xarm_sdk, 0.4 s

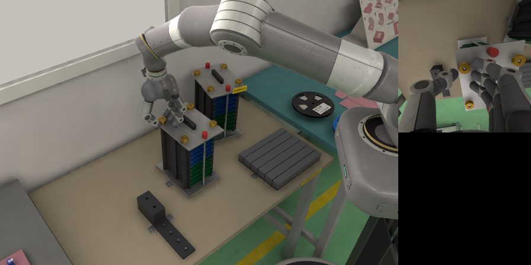R 649 -249 1025, -6 -4 -100, -79 -61 7, 26, tips 0 -26 176, 30 24 178, 0 24 178, -30 23 178. Base. Camera 419 706 1826, 9 -75 -66, -99 -13 1
arm.set_servo_cartesian([648.9, -249.3, 1025.0, 175.8, 0.1, -52.4])
arm.set_gripper_position(146)
arm.move_thumb(0.0, -25.8, 176.1)
arm.move_index(30.3, 23.7, 178.4)
arm.move_middle(0.0, 23.6, 177.8)
arm.move_ring(-30.3, 23.3, 178.0)
base.move(0.0, 0.0, 0.0)

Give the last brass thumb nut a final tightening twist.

arm.set_servo_cartesian([649.6, -249.0, 1024.5, 175.8, 0.0, -52.4])
arm.set_gripper_position(78)
arm.move_thumb(0.0, -17.9, 176.1)
arm.move_index(30.3, 15.6, 178.5)
arm.move_middle(0.0, 18.0, 177.8)
arm.move_ring(-30.3, 16.6, 178.1)
